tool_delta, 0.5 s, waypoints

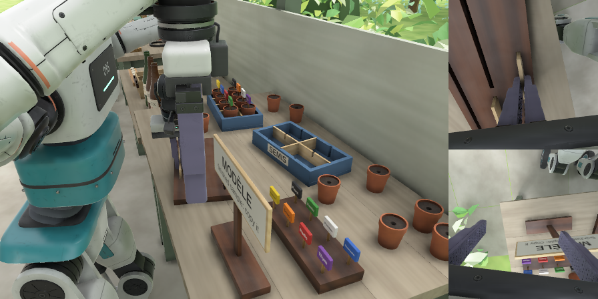R -43 239 396, 0 100 0, -8 0 100, 128. L -142 524 862, -2 98 20, -99 0 -12, 5. Base. Camera 563, -1 49 87, 100 2 0

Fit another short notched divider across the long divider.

R500500500 L489463439504500519495 B500500500
